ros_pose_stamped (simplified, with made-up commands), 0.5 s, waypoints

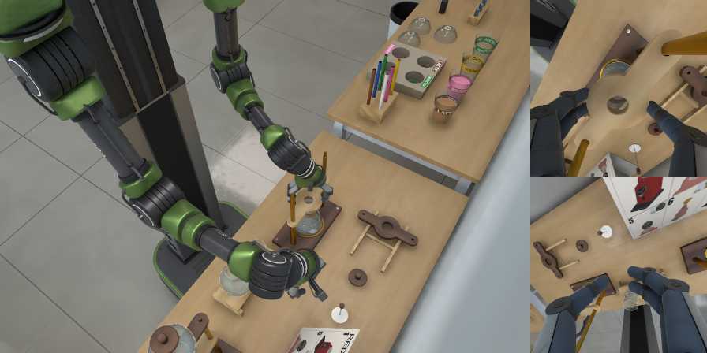R 592 -62 290, -2 16 -99, -15 -98 -15, 26, tips 0 -22 145, 12 21 147, -12 21 147. L 389 185 170, -1 -2 -100, 76 65 -1, 75, tips 0 46 145, 12 -46 147, -12 -47 146. Base. Camera 854 -381 1286, -45 39 -80, 71 70 -6
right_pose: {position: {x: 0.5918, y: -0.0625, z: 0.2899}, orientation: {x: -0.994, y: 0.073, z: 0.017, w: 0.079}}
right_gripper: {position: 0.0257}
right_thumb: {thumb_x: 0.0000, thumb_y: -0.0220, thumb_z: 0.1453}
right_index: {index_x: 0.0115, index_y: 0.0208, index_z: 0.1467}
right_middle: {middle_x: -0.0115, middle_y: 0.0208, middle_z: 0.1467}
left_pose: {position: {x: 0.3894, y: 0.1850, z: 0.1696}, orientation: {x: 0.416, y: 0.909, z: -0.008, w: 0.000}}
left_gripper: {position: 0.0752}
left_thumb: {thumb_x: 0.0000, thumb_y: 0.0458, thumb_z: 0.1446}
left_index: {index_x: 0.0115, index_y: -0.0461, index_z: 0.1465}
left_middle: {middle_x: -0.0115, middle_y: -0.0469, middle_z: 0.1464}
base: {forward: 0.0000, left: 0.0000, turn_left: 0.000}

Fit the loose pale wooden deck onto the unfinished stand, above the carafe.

right_pose: {position: {x: 0.5917, y: -0.0624, z: 0.2899}, orientation: {x: -0.994, y: 0.074, z: 0.019, w: 0.081}}
right_gripper: {position: 0.0251}
right_thumb: {thumb_x: 0.0000, thumb_y: -0.0223, thumb_z: 0.1453}
right_index: {index_x: 0.0115, index_y: 0.0207, index_z: 0.1468}
right_middle: {middle_x: -0.0115, middle_y: 0.0207, middle_z: 0.1468}
left_pose: {position: {x: 0.3893, y: 0.1851, z: 0.1691}, orientation: {x: 0.411, y: 0.912, z: -0.008, w: -0.003}}
left_gripper: {position: 0.0917}
left_thumb: {thumb_x: 0.0000, thumb_y: 0.0552, thumb_z: 0.1446}
left_index: {index_x: 0.0115, index_y: -0.0540, index_z: 0.1465}
left_middle: {middle_x: -0.0115, middle_y: -0.0549, middle_z: 0.1464}
base: {forward: -0.0001, left: 0.0004, turn_left: 0.000}
